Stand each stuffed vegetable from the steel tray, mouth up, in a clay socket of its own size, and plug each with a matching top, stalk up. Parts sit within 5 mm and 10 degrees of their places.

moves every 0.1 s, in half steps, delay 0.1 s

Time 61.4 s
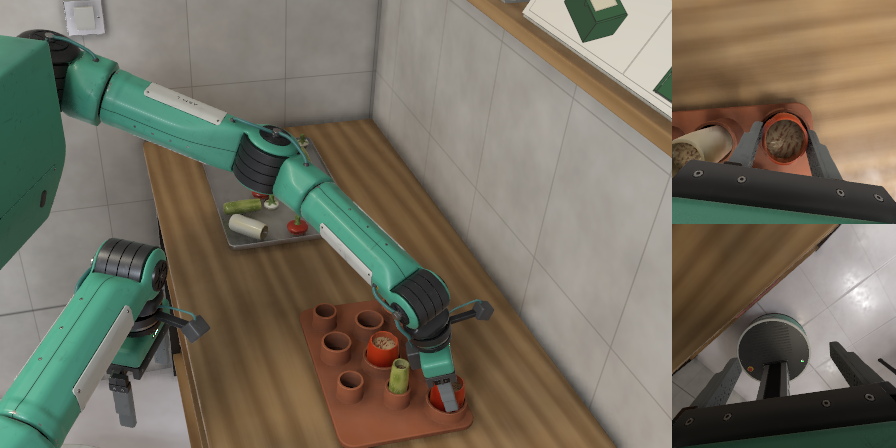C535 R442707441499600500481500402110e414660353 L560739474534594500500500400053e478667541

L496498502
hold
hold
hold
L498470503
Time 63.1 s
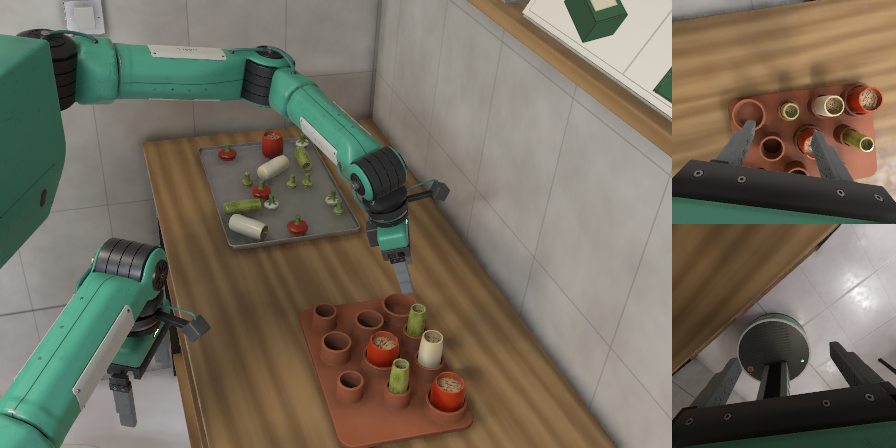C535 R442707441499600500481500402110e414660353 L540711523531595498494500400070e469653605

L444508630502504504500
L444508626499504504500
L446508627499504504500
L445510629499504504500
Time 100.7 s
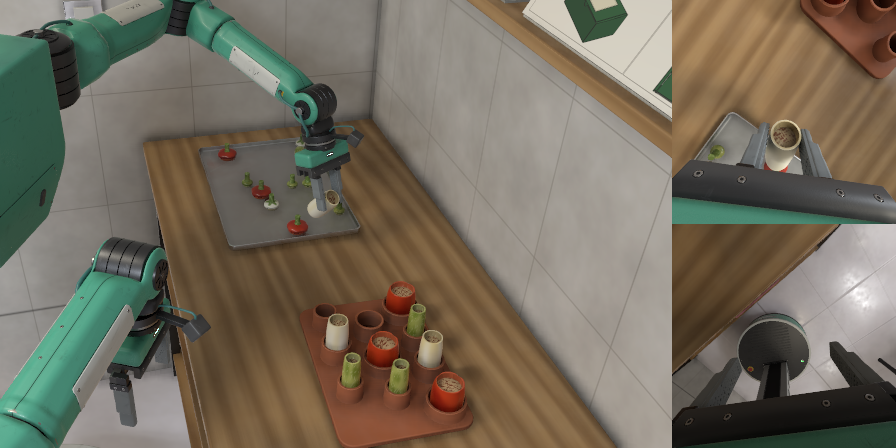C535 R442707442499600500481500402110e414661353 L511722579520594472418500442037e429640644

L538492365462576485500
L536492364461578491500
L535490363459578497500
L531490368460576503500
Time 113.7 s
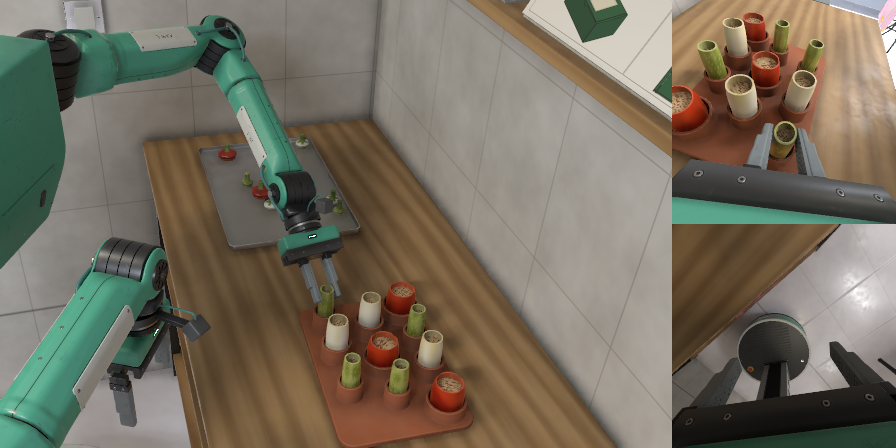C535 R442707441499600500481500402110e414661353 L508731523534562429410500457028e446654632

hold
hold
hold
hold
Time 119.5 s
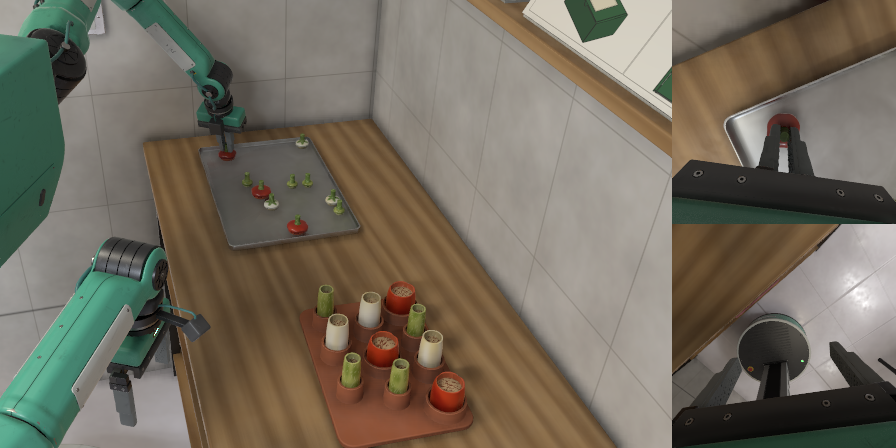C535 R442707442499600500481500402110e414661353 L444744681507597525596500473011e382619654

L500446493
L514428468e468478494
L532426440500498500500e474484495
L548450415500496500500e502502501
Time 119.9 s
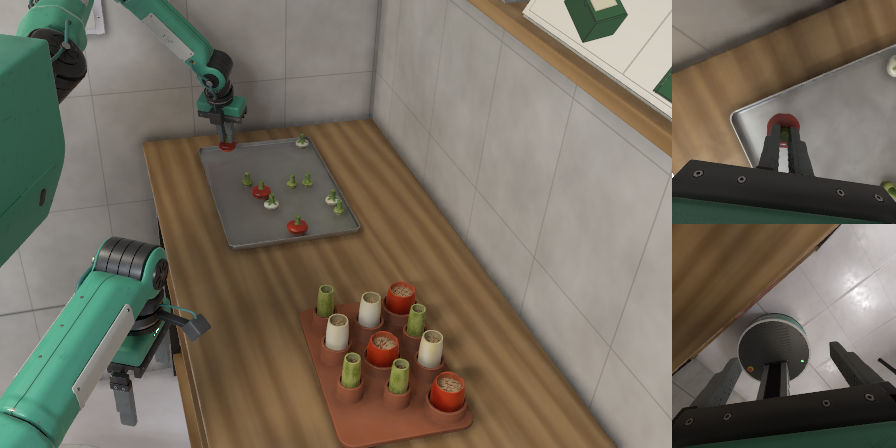C535 R442707442499600500481500402110e414661353 L447732676507597525596500473011e376614652

L561476394500496500500e529522507
L566492388500496500500e544536509
L563494388500494500500
L562492386500494500500
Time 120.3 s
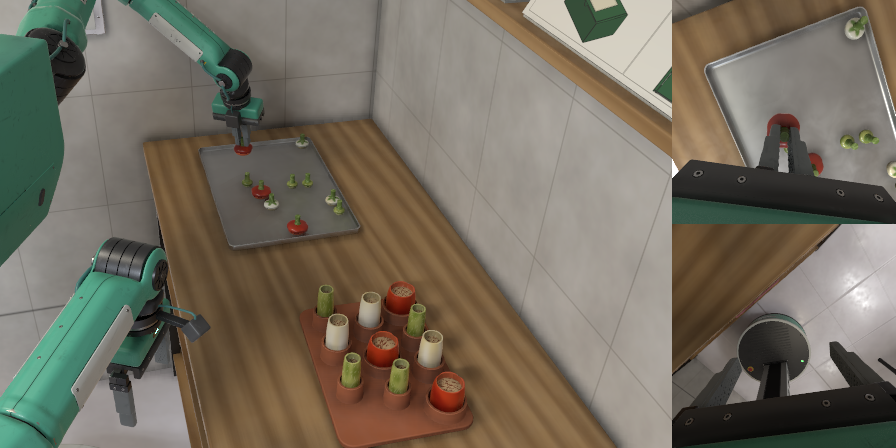C535 R442707442499600500481500402110e414661353 L460727654506596525597500477011e384620654

L563490388500496500500
L563490388500496500500
L564492387497494501500
L565492385
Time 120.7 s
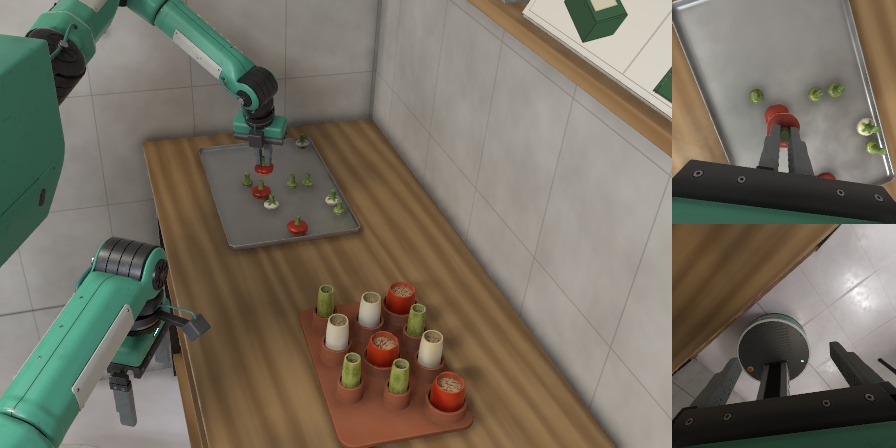C535 R442707442499600500481500402110e414661353 L475725629505597526598500480011e400633654

L564492387500496500500
L564490387501496498500
L564490387500494500500
L564492387e605562449
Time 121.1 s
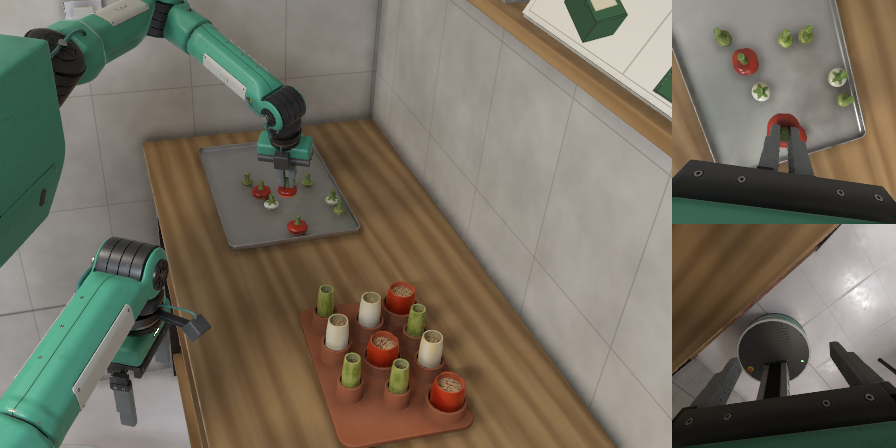C535 R442707442499600500481500402110e414661353 L489724605504597525599500484011e421649648

L564492387500496500500e608554437
L564490387501496498500
L563490386501496498500
L563490388500494500500
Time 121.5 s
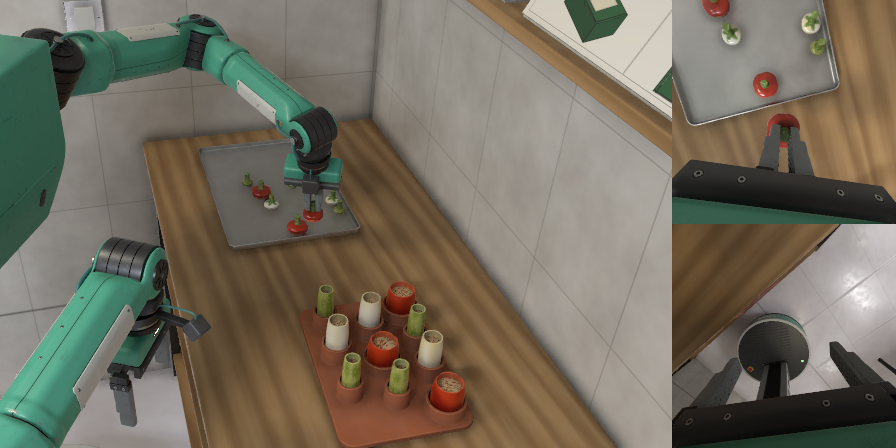C535 R442707442499600500481500402110e414661353 L504722580503597526599500487011e443660633

L562492390500494500500
L563492388
L563490388499496497500
L562490390499494497500
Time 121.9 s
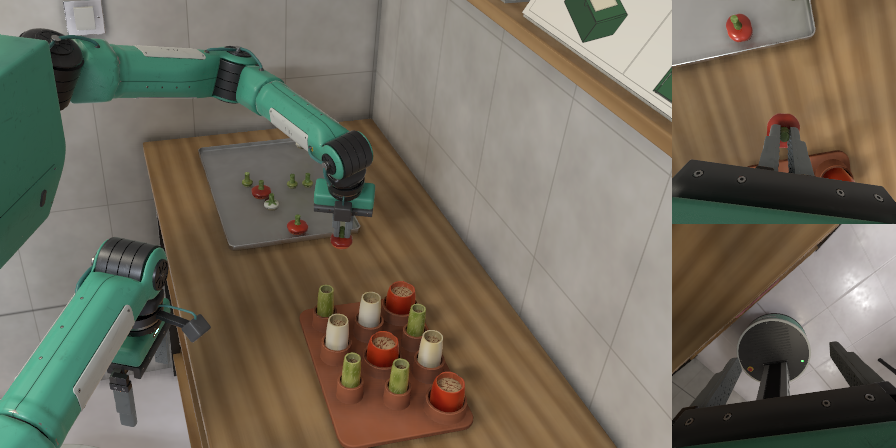C535 R442707441499600500481500402110e414661353 L519721556502597526600501491011e461666612

L560490393
L546492418500498500500e548496412
L531494441500498500500
L517496470
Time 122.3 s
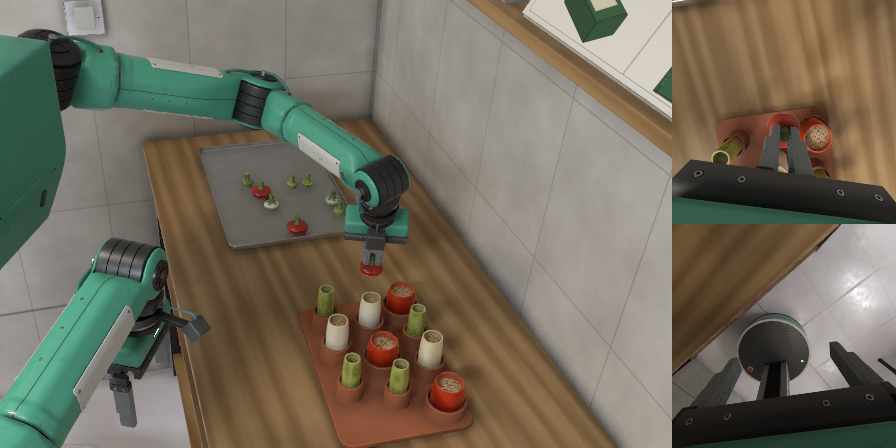C535 R442707441499600500481500402110e414661353 L531719535501597526600501494011e472666593

hold
hold
hold
hold
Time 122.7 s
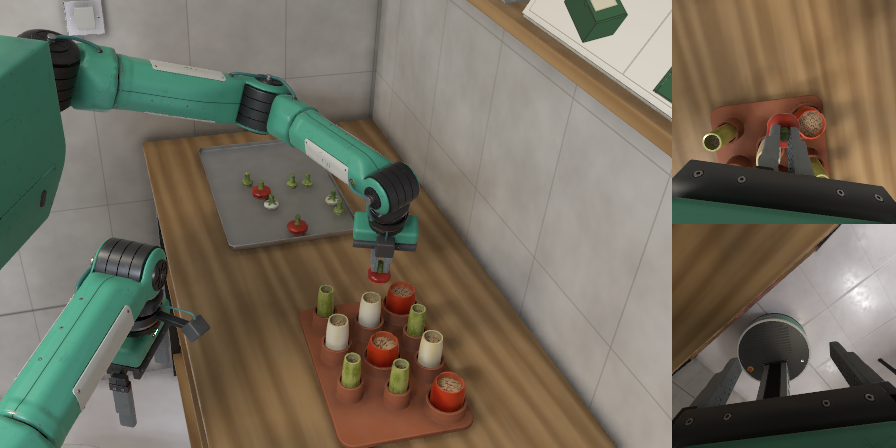C535 R442707441499600500481500402110e414661353 L532719533501597526600500494011e472666591

hold
hold
L499498502
hold
hold
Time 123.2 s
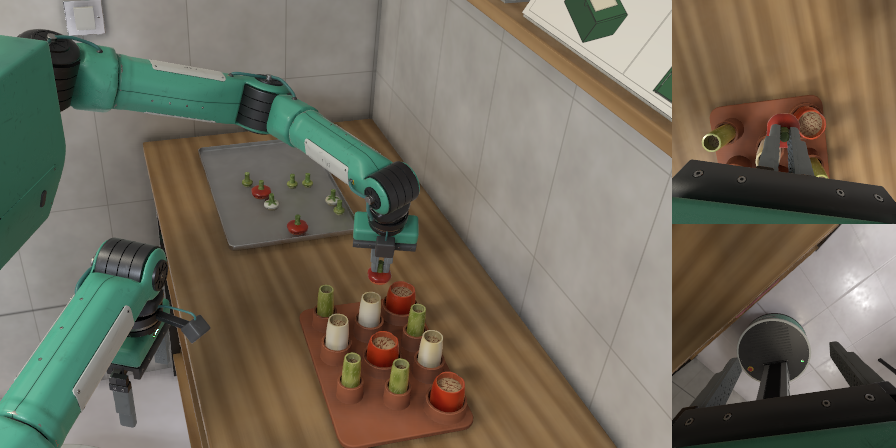C535 R442707441499600500481500402110e414661353 L532719533501597526600500494011e472666591

L497498501
hold
L511500502
L533506505
L546512506
L551516507
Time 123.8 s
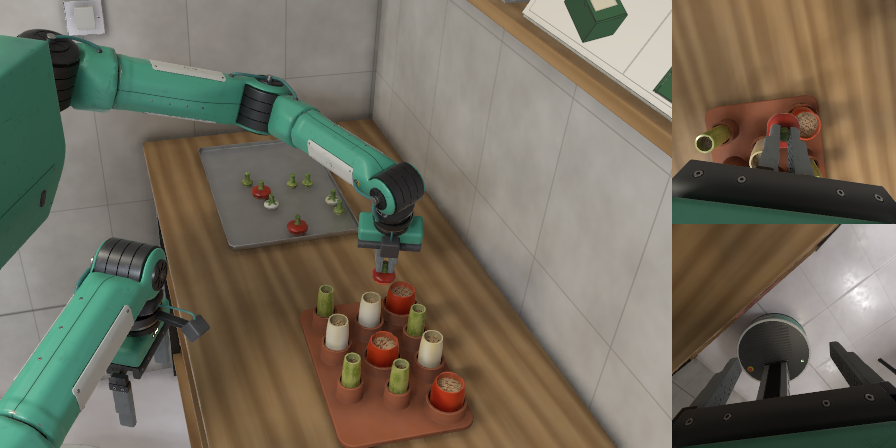C535 R442707441499600500481500402110e414661353 L537720533501597526600500494011e474666588

L537516505
L515516503
L502516501
L497514501
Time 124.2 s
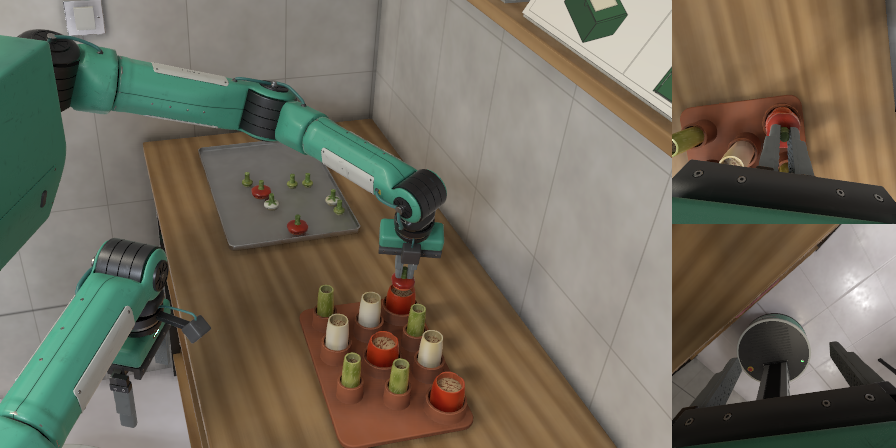C535 R442707441499600500481500402110e414661353 L544724534501597526600501494011e475667584

L497512501
L498514499
L498510499
hold
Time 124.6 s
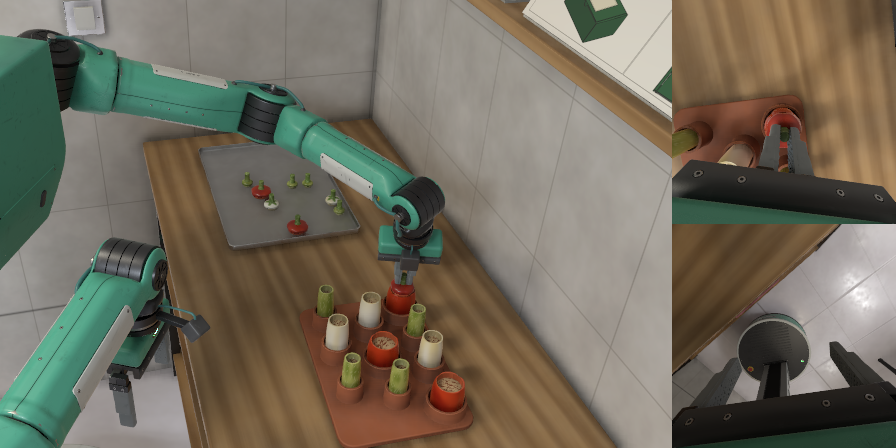C535 R442707441499600500481500402110e414661353 L544728534501597526600500494011e475668583

L498498503500500500511
hold
L497498501
hold
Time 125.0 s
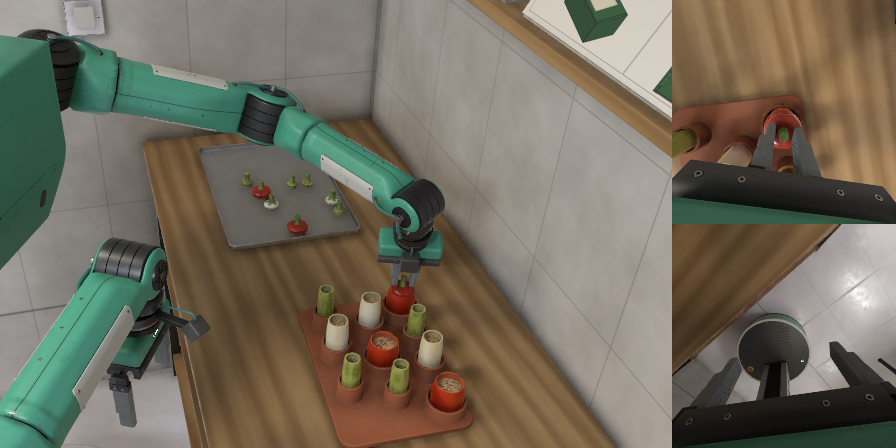C535 R442707441499600500481500402110e414661353 L544728534501597526600500494022e474668583

hold
hold
L496474502
L491452511
L469454540501506498500
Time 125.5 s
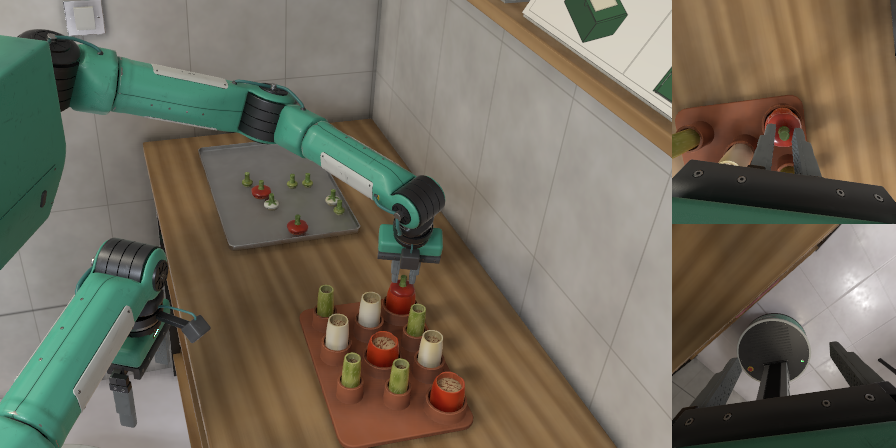C535 R442707441499600500481500402110e414661353 L543723535501597526600500494022e474666585

L446470572503512499500
L432490594504514501500
L426506602504516501503
L423514603502516501500
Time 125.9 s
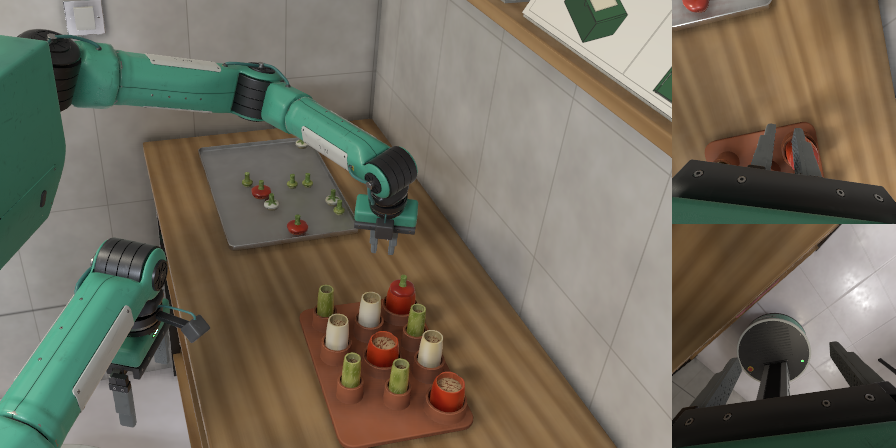C535 R442707442499600500481500402110e414661353 L530720553505596528599500484025e465664607

L423514603502516501500
L422512602504516501500
L423512600504516501500
L424512603503516499500
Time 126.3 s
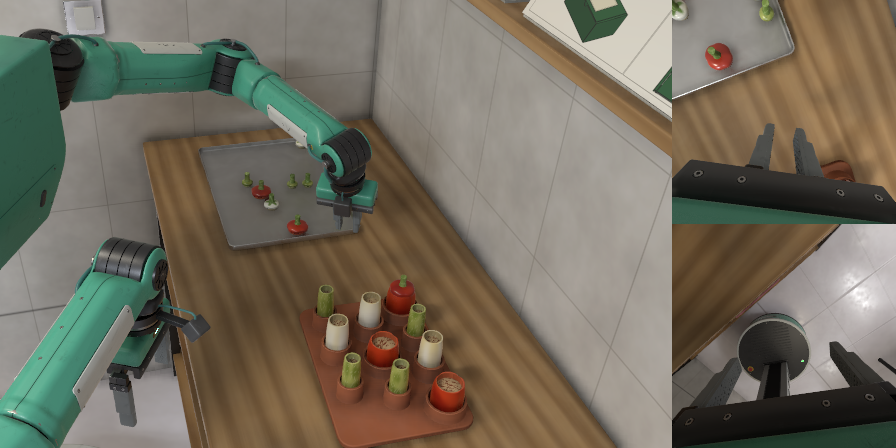C535 R442707441499600500481500402110e414661353 L514724576509595530596500472025e447661629

L425512601503516499500
L424512603503514499500
L423510600503514499503
L424510598503516499500
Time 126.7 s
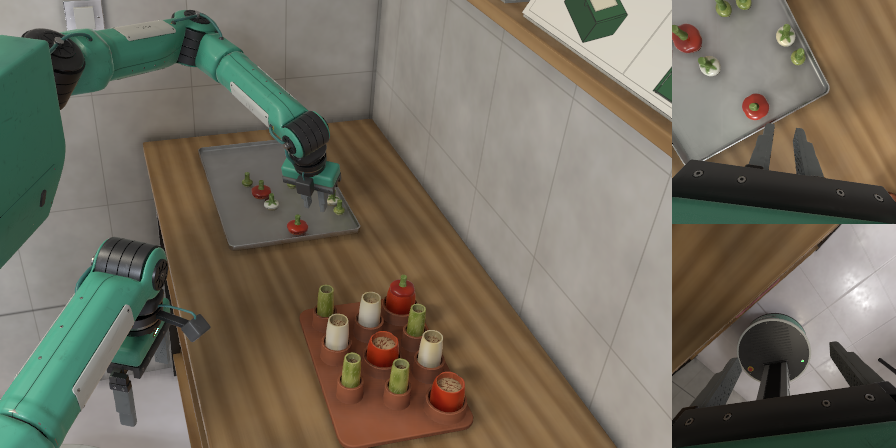C535 R442707442499600500481500402110e414661353 L497727598513594530592500461028e425652645

L427510598504516498500
L425510601504516498500
L424510598503516499500
L426510595503514499500
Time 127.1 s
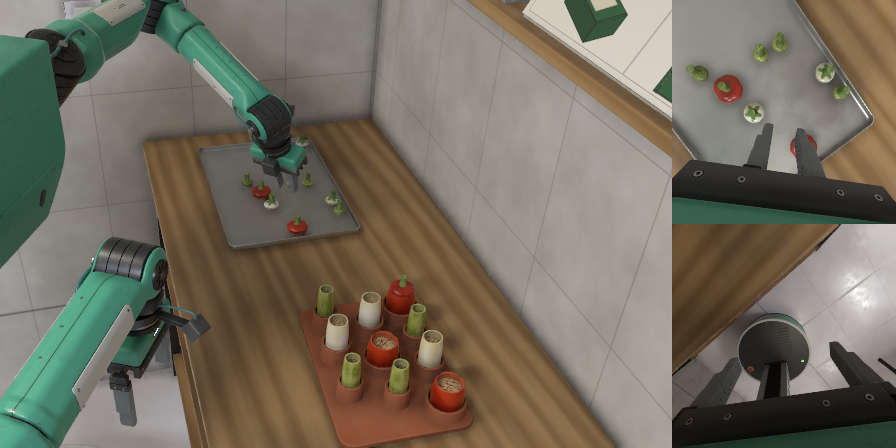C535 R442707442499600500481500402110e414661353 L481730620518593531586500450028e404637653

L431510591504514498500
L445506574502512497500e437454505
L458504554501508498500
L479500525500504500500
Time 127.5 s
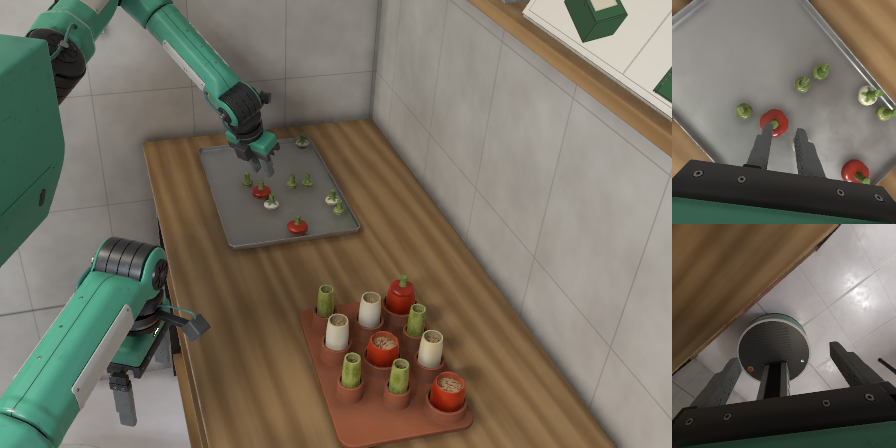C535 R442707442499600500481500402110e414661353 L470732637522593530582499442028e390626655

L491500506
hold
hold
L498496499
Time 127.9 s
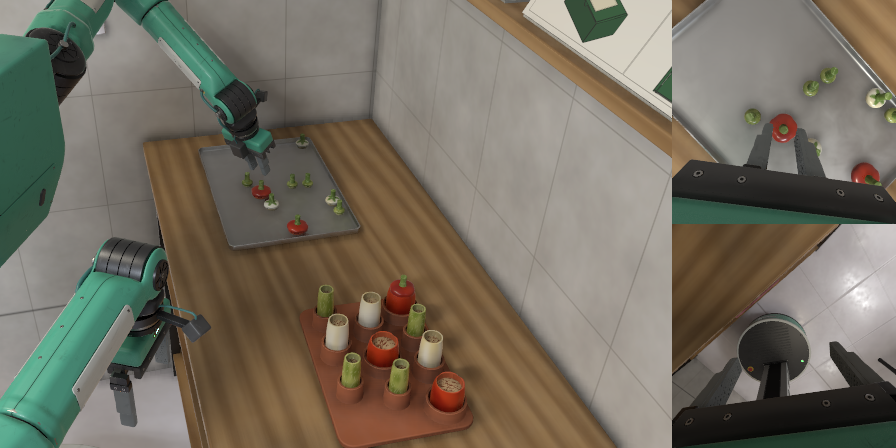C535 R442707442499600500481500402110e414661353 L469732638522593530581500442028e389625655

hold
L498496499
L499496497
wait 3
L501524498
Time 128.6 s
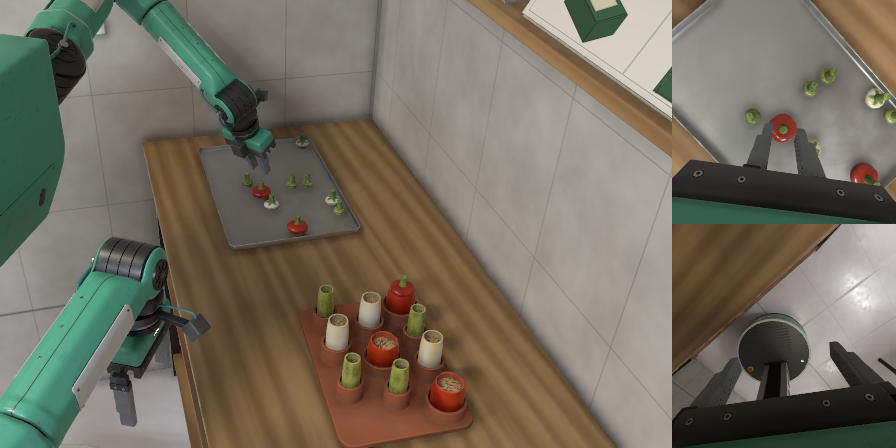C535 R442707442499600500481500402110e414661353 L469732638522593530581500442028e389625655

L504548498
L504552498
L498542499
L497520498
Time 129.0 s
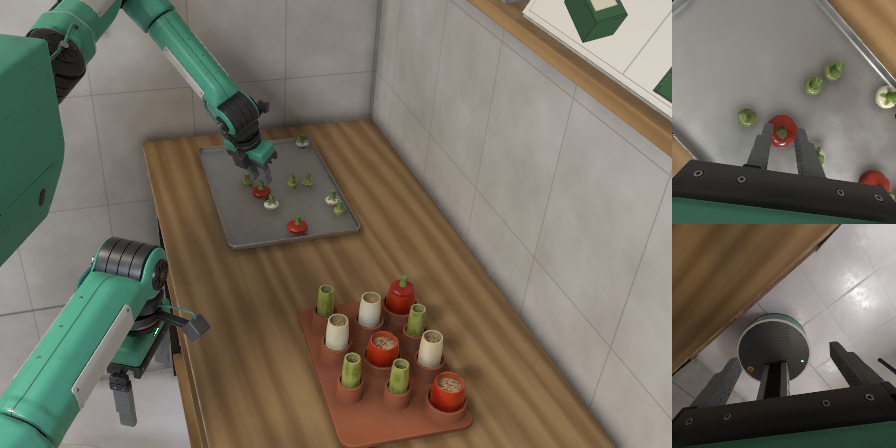C535 R442707442499600500481500402110e414661353 L470742638522593530581500442028e395630655

L497506498
hold
hold
L498498499500500500481
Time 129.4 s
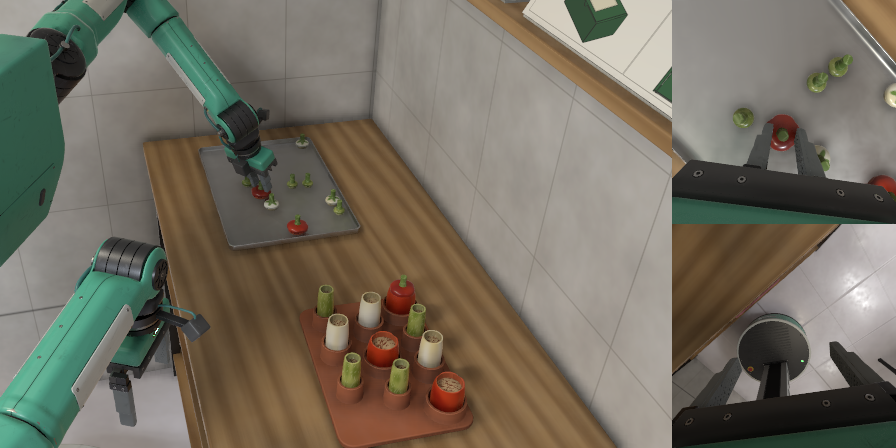C535 R442707442499600500481500402110e414661353 L470744638522593530581500442028e396631655

hold
hold
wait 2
L497496498500500500497
L498496499500500500497
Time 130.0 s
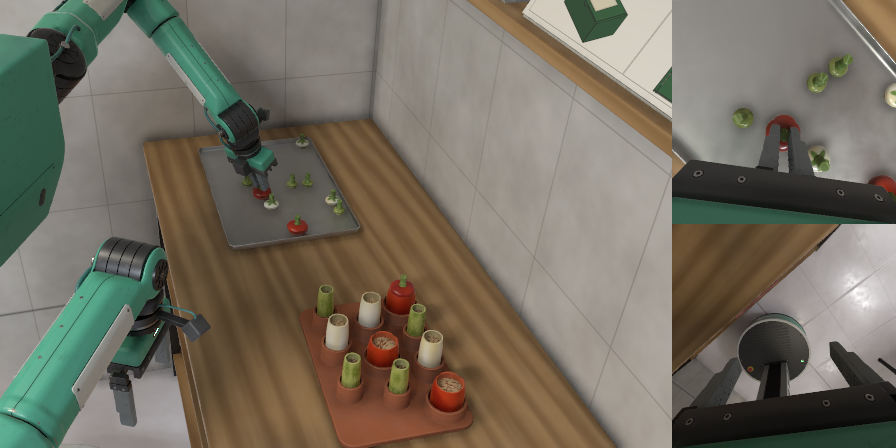C535 R442707442499600500481500402110e414661353 L470744638522593530581500442011e396631655

L498496499501500498497
hold
hold
L498474499
L501444496
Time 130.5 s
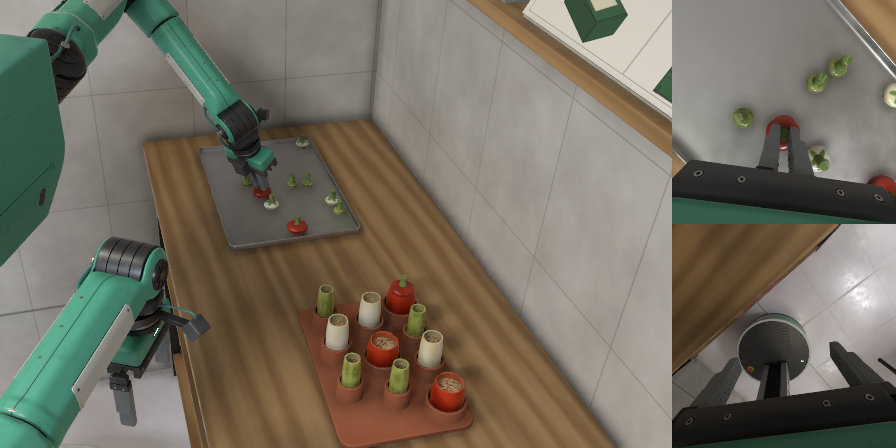C535 R442707442499600500481500402110e414661353 L470743638522593530581500442011e395630655

L504418479
L513406458
L526426426
L538454398
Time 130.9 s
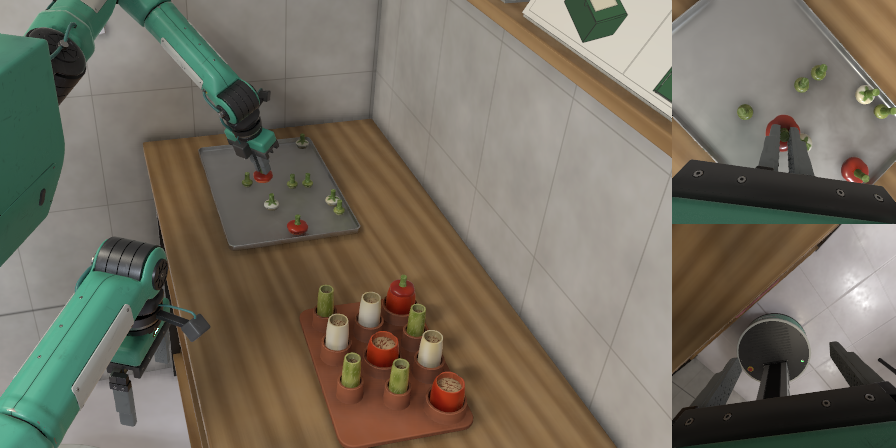C535 R442707442499600500481500402110e414661353 L472726632523592531581499442011e392627655

L544476381
L545486379
L544488381
L542486380
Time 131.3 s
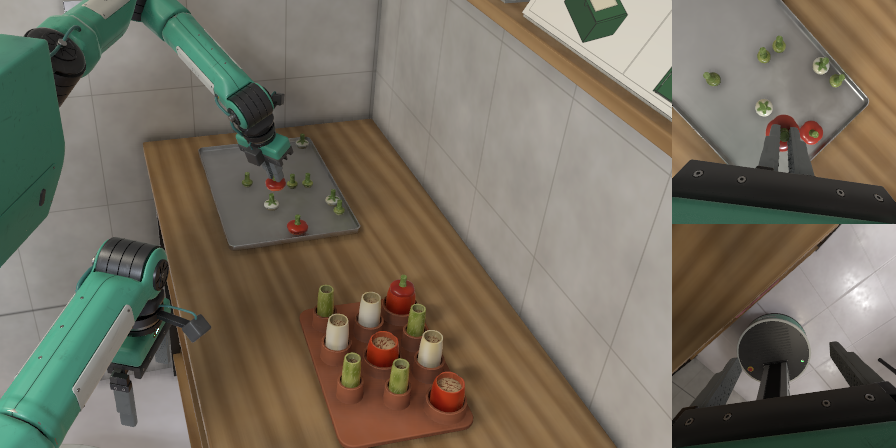C535 R442707442499600500481500402110e414661353 L482721606522593530581499442011e410641652

L541488379
L542488380e611564443
L542488380500502500500e610554433
L544488378
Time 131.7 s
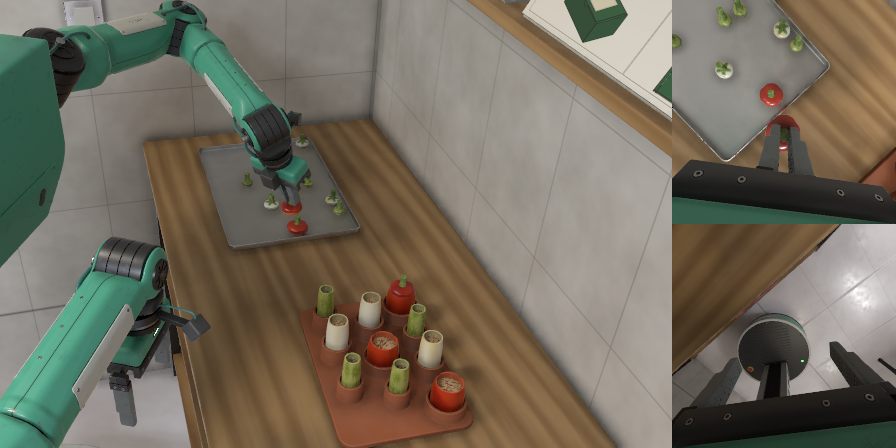C535 R442707442499600500481500402110e414661353 L492718580523593530581499442011e434655640

L541488381
L543488382500500500500
L543488382
L541488381e583524394
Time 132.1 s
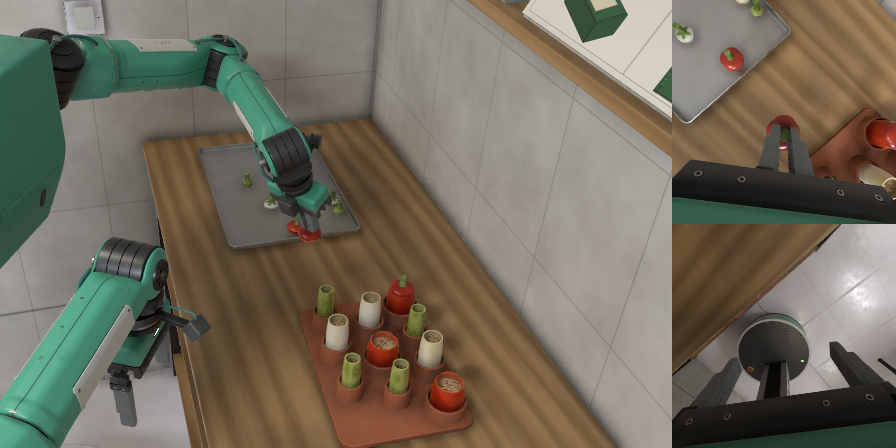C535 R442707442499600500481500402110e414661353 L502716554522593530581500441011e455665620

L541488381e579504394
L542488380e578482388
L542486380e572462389
L542486384e558472390
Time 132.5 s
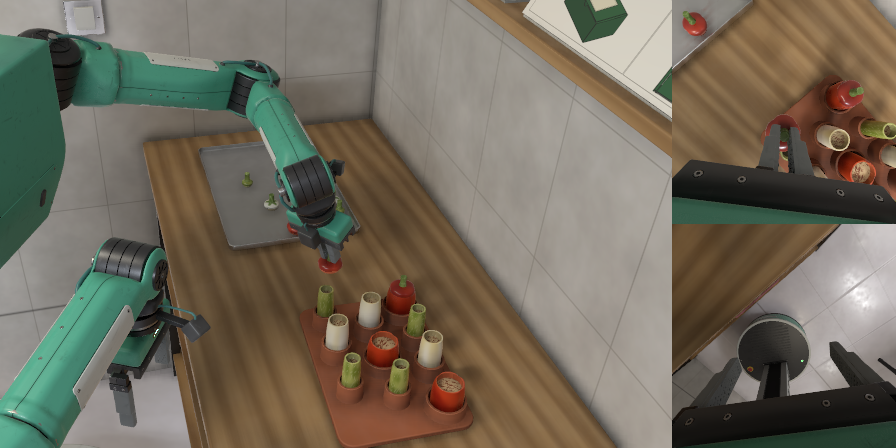C535 R442707441499600500481500402110e414661353 L512714527522593531581500442011e472662596

L541488386
L538492394
L527510422
L515528459
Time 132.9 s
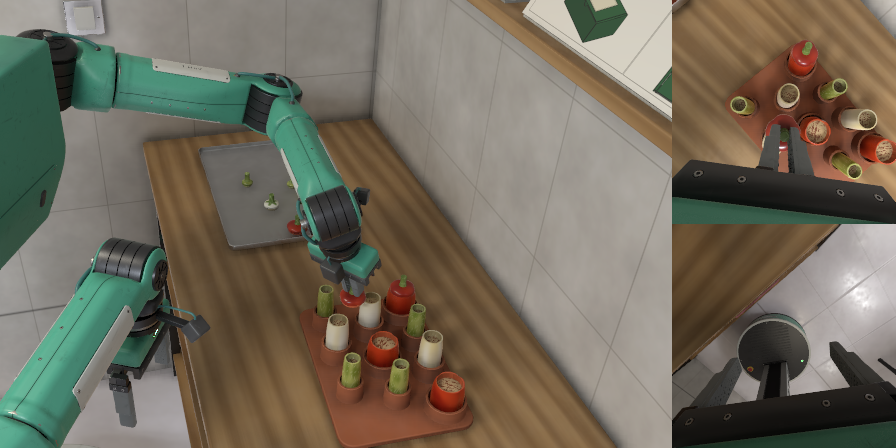C535 R442707441499600500481500402110e414661353 L521712503522592531581500442011e479661574

L504524486
hold
L498500503
hold
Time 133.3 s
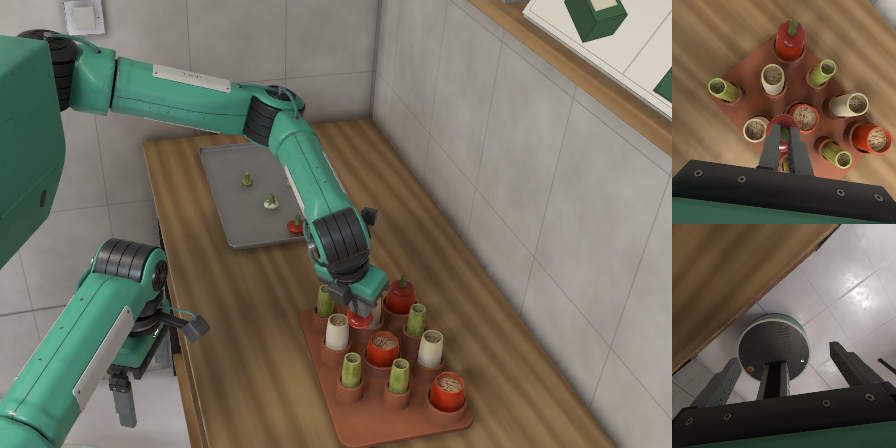C535 R442707441499600500481500402110e414661353 L522716500522592531581500441011e479663571

hold
hold
L498498503
L497500505
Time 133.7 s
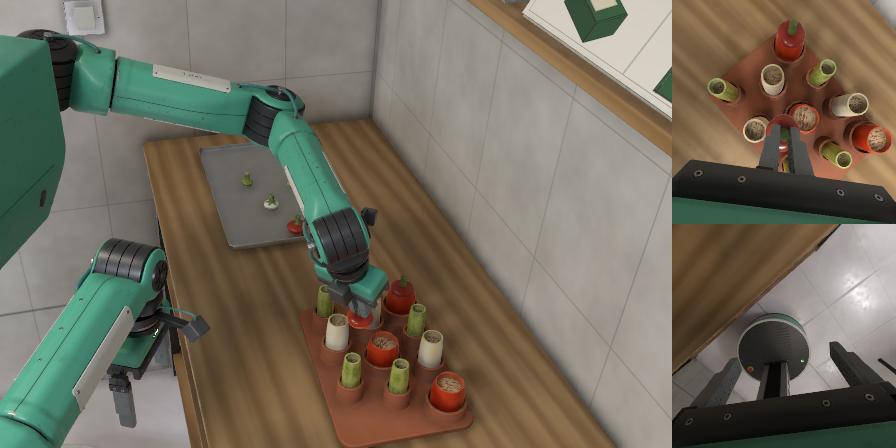C535 R442707441499600500481500402110e414661353 L522716500523593531581500441011e479663571

L498500503
hold
hold
L522504500
L544514498
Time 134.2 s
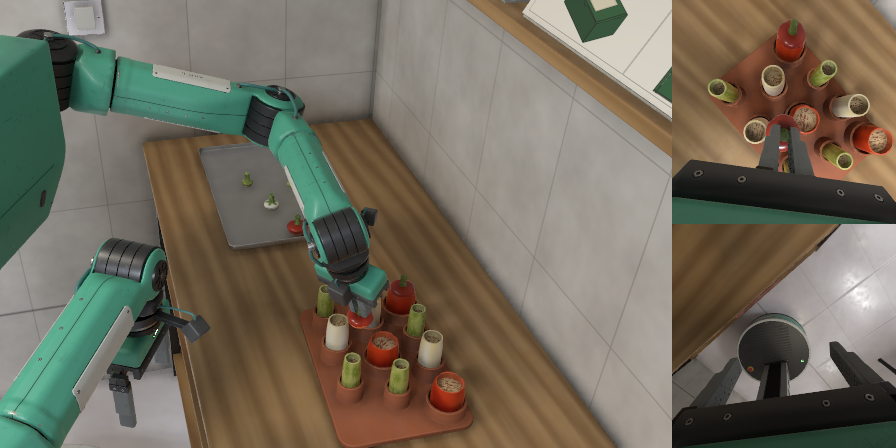C535 R442707441499600500481500402110e414661353 L523717500523593530581500441011e479663571

L550524497
L545530496
L525526497
L507520500
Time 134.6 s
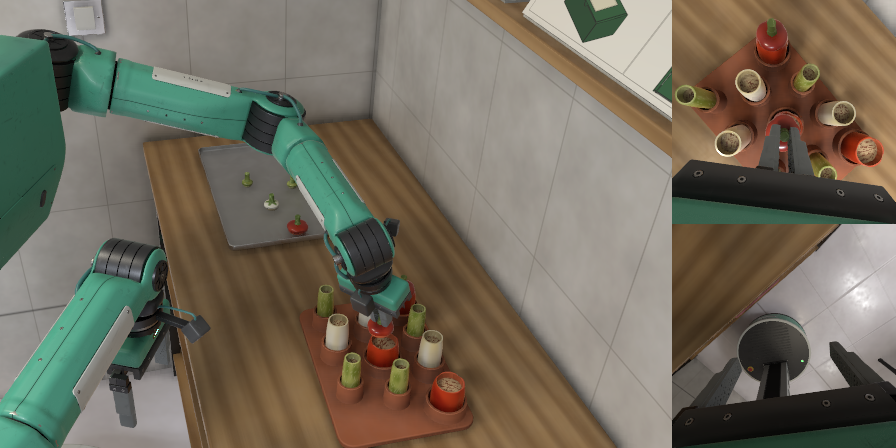C535 R442707441499600500481500402110e414661353 L533722499522593531581500441011e479664566

L497516501
L496514502
L497514501
L499514502
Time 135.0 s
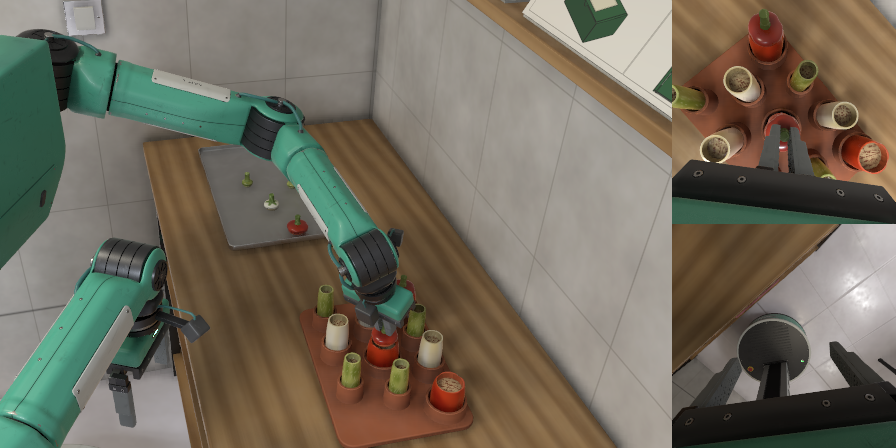C535 R442707441499600500481500402110e414661353 L533726499522593531581500441011e479666565

hold
L498502503500500500511
hold
L497498501
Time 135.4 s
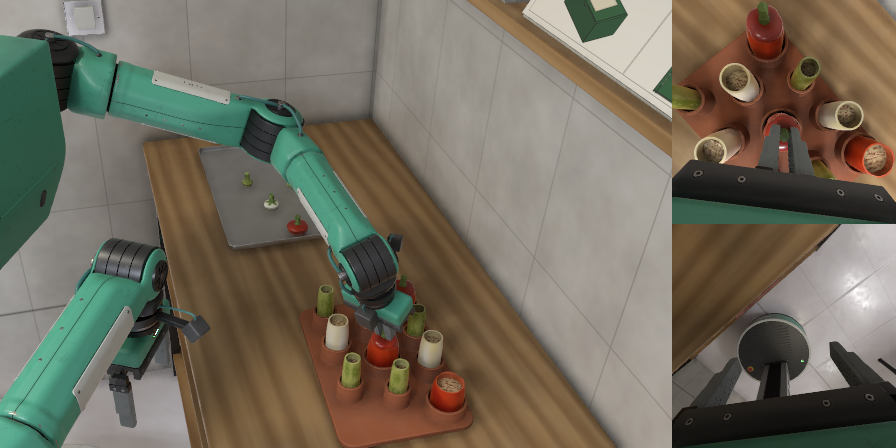C535 R442707441499600500481500402110e414661353 L533728499522593531581500441022e479667565

hold
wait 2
L498470503
L493444510
L479434539
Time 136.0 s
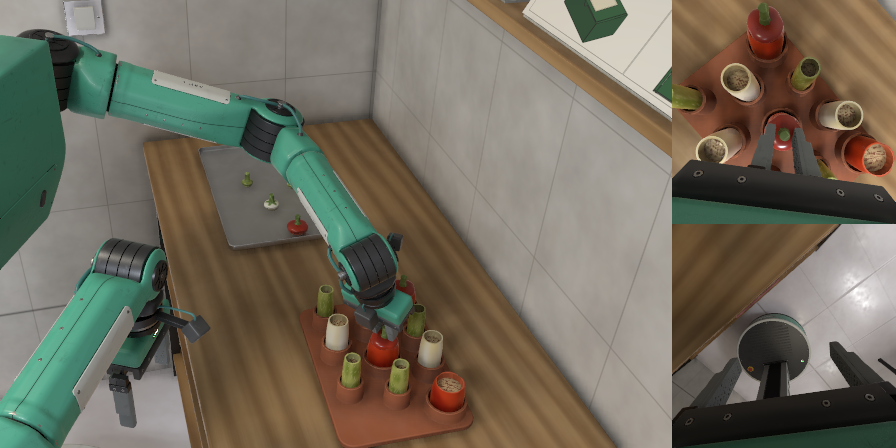C535 R442707441499600500481500402110e414661353 L533724499522593531581500441022e479664567

L462442573
L450470603500502500500
L441500619500502500503
L437514626
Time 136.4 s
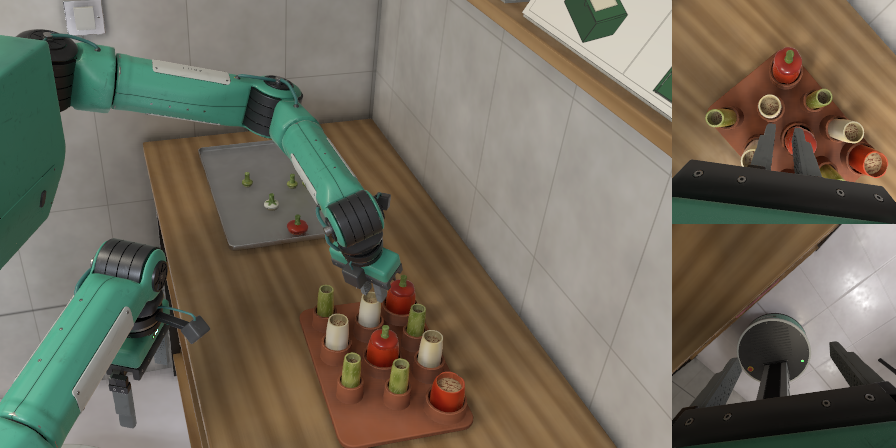C535 R442707441499600500481500402110e414661353 L525715516524592530580499440022e474661589

L437516626501500503500e446494620
L438516622501502503500
L438518622
L438516622
